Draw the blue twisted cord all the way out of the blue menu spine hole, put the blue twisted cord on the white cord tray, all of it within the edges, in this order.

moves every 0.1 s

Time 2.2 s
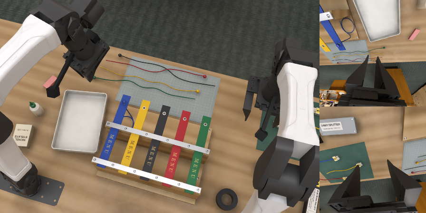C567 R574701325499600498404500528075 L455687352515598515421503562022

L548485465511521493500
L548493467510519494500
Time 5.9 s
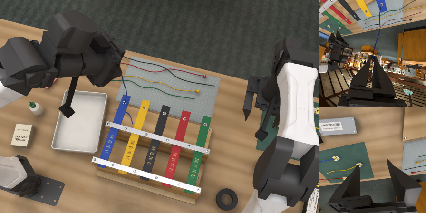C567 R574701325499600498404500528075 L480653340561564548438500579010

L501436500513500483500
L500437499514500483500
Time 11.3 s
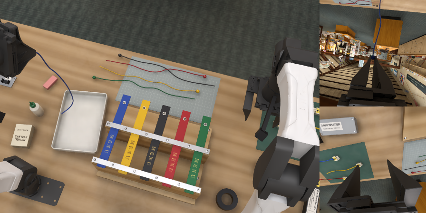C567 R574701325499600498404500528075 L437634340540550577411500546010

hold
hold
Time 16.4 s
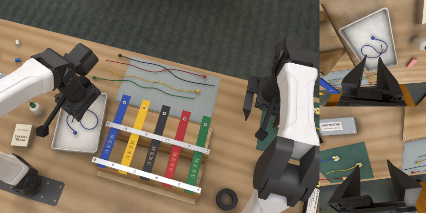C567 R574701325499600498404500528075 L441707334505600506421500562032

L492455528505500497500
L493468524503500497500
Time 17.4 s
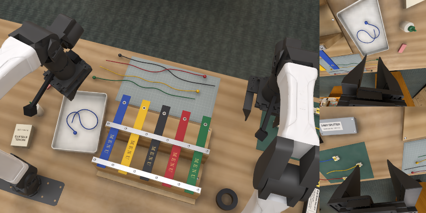C567 R574701325499600498404500528075 L438694342508599511421500562032

hold
hold
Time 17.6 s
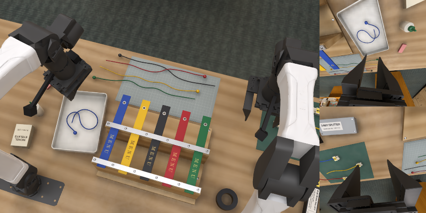C567 R574701325499600498404500528075 L438694342508599511421500562032

done
